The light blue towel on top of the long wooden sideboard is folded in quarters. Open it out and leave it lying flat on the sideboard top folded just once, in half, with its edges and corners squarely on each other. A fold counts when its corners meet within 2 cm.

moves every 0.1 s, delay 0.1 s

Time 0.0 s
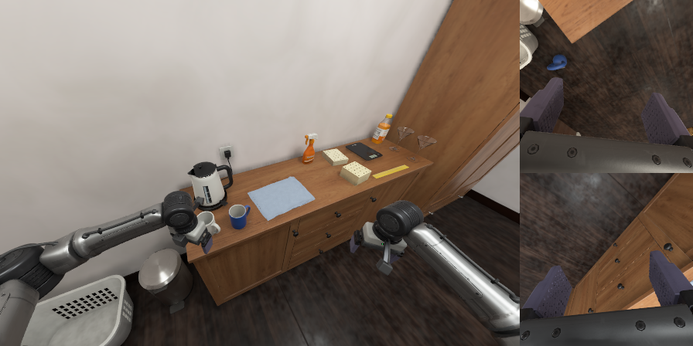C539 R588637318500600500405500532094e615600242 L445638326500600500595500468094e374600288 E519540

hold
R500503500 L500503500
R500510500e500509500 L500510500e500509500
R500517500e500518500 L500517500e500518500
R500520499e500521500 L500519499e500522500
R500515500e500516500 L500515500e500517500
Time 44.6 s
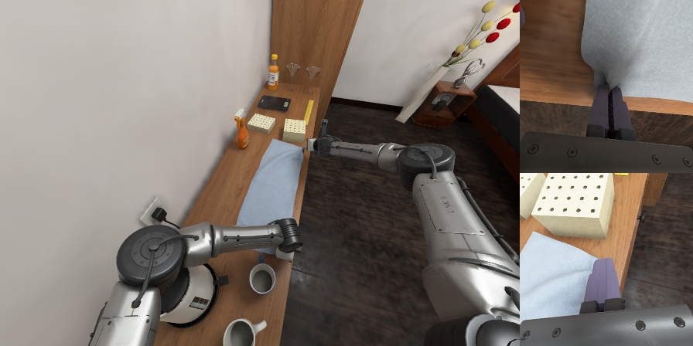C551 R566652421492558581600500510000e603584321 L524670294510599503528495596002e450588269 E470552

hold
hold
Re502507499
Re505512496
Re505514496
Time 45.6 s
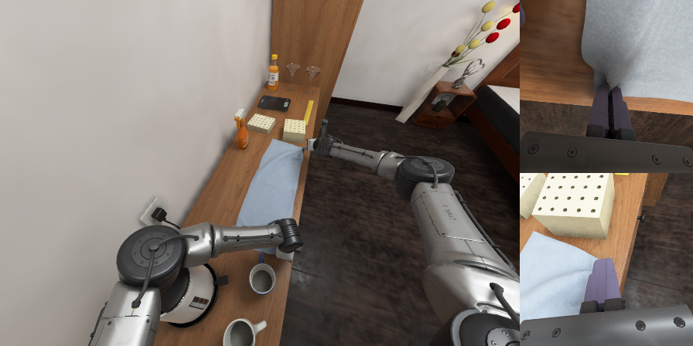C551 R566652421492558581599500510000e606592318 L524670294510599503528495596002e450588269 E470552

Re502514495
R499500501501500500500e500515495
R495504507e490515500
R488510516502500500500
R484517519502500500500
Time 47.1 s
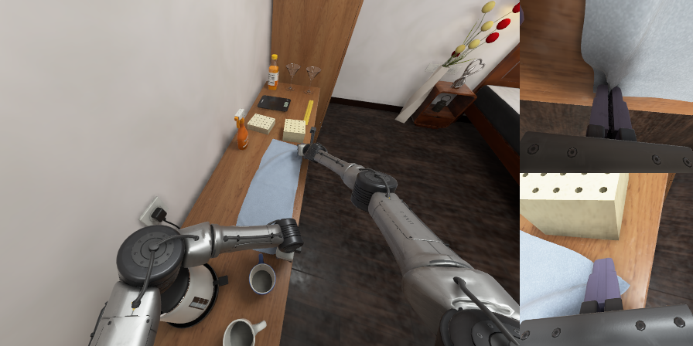C551 R559668431492555583599500510000e583609320 L524670295510599503528495596002e450588269 E470552

R504501503
R505502505
R506502505
R506502504
R507502504
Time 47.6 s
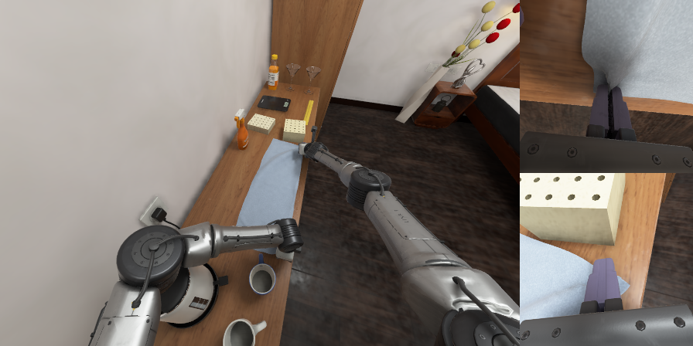C551 R562668433492555583599500510000e578608322 L524670295510599503528495596002e450588269 E470552

R507502504
R506502503e478502502
R505501502e477503501
R503500501
R501498501
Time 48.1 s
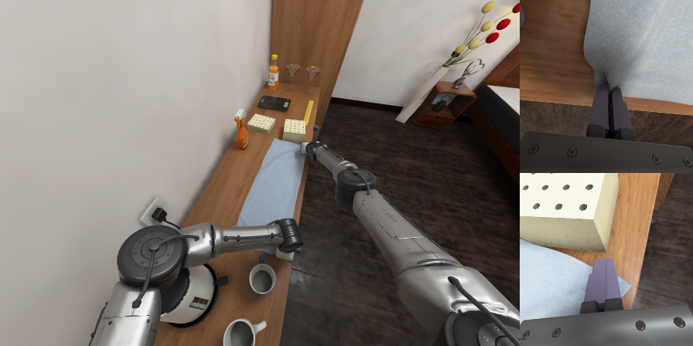C551 R564669435492555583599500510000e570609322 L524670295510599503528495596002e450588269 E470552

R501494502e511493502
R501491500e525487504
R503488497e536482503
R503486495e535482502
R504483494
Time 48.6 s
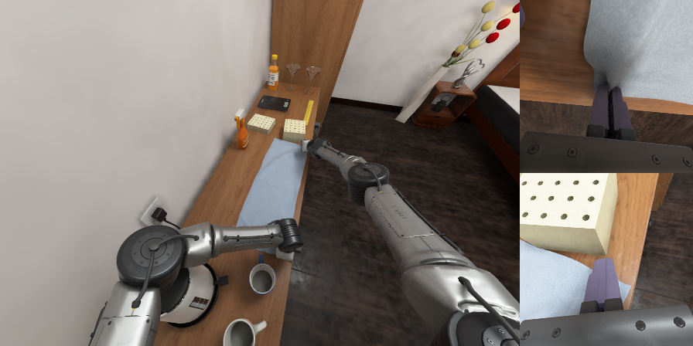C551 R564664435492555583599499510000e578604323 L524670295510599503528495596002e450588269 E470552

R505476490
R507471487
R507476489
R504485493
R500493496
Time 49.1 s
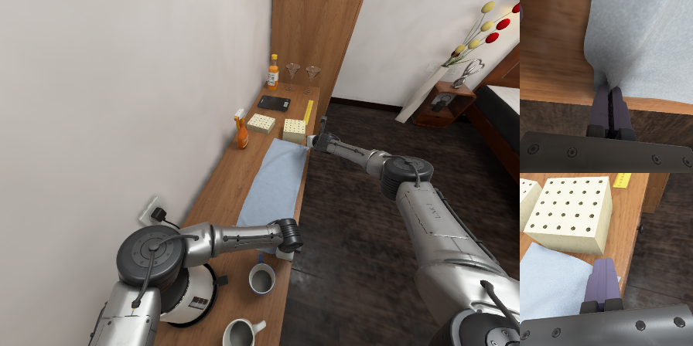C551 R567652429492555583600500510000e598595321 L524670294510599503528495596002e450588269 E470552

hold
hold
hold
hold
hold
R500499499 L500502499500500500511e497507498
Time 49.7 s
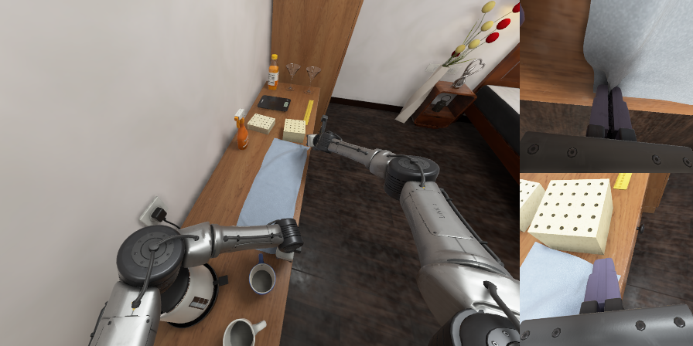C551 R567651429492555583599500510000e600594321 L524670294510599503528495596002e450588269 E470552

R501497498 L500504499500500500523e496511497
R501495496 L499504498e496510497
R500492494 L499502497500500500527e495509497
R500490493 L499500497e495509497
R501489492 L500500497e495508497
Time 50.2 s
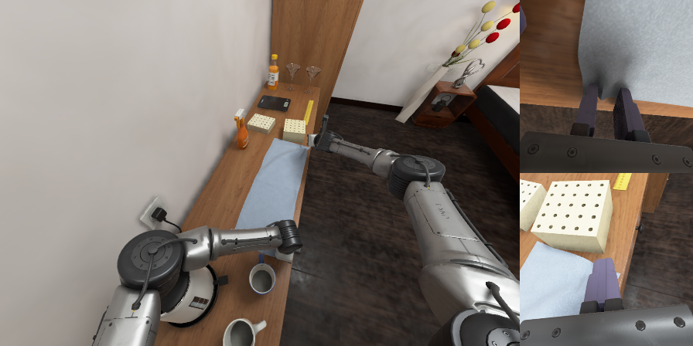C551 R568648427492555583600500510000e604592319 L524671294510599503528495596031e448593268 E470552

R501488490 L500500497e496508497
R502487489 L499500497e496508497
R501487489 L499499498
R501486490 L499498499
R501486490 L500495500
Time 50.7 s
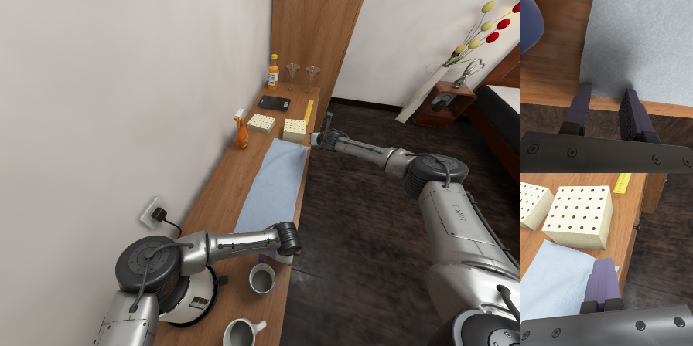C551 R568642422492555583600500510000e610589317 L523671292510599502528495596035e446596267 E470552

R501486489 L500491500
R502487489 L501483501
R501487490 L501475503
R501488492 L500465506
R501490493 L499457508
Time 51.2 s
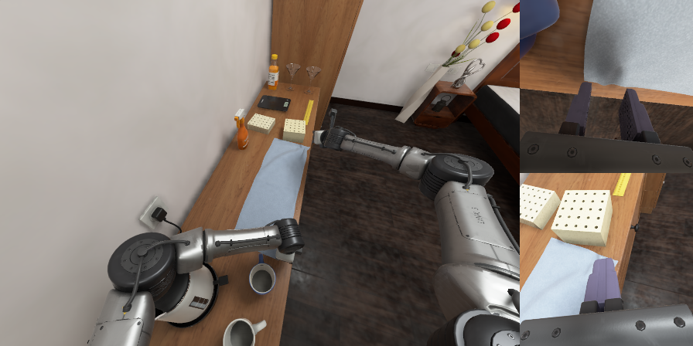C551 R569635416492555583600500510000e617585314 L524664293510599503528495596035e445592268 E470552

R501492494 L500454510e496471504
R500494495 L502455510e500471504
R500495497 L503461509e501475503
R500497498 L502469508
R500499499 L501478505
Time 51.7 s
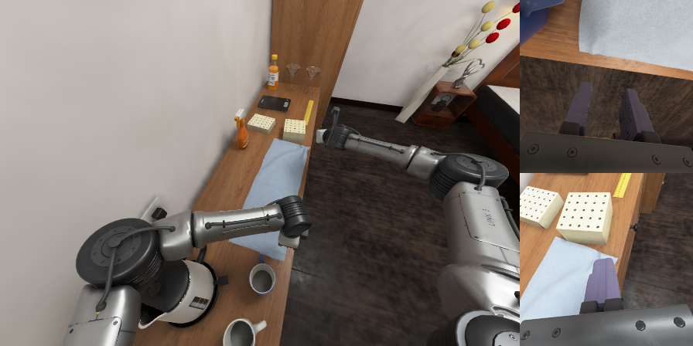C551 R569631413492555583600500510000e620583312 L524641297510599503528495596035e444578270 E470552

L501486503
R500500500 L501494502
hold
hold
hold
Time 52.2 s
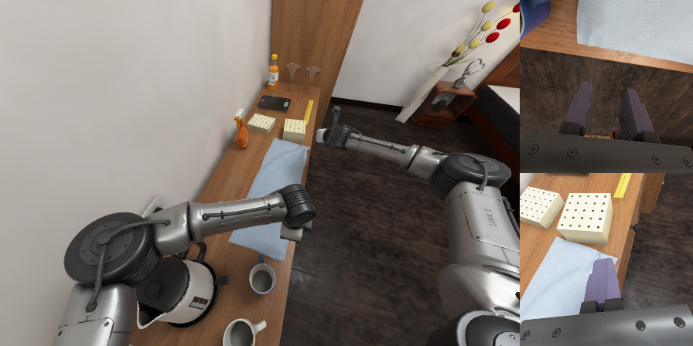C551 R569630413492555583600500510000e621583312 L525634299510599503528495596035e444575270 E470552

R500500500500500500540
hold
hold
hold
hold
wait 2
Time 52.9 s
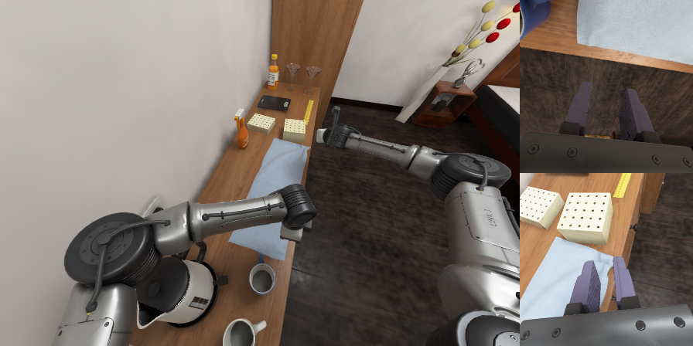C551 R569630413492555583600500510024e621583312 L525634299510599503528495596035e444575270 E470552

hold
hold
hold
hold
hold
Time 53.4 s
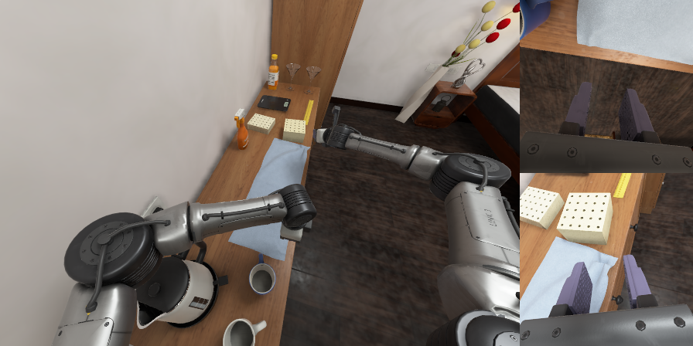C551 R569630413492555583600500510040e621583312 L525634299510599503528495596035e444575270 E470552

hold
hold
hold
hold
hold
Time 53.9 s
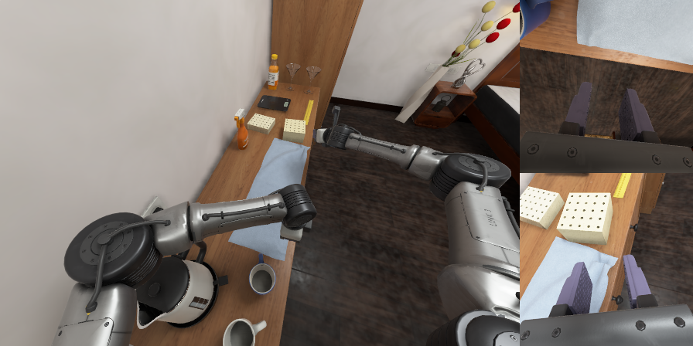C551 R569630413492555583600500510040e621583312 L525634299510599503528495596035e444575270 E470552

done
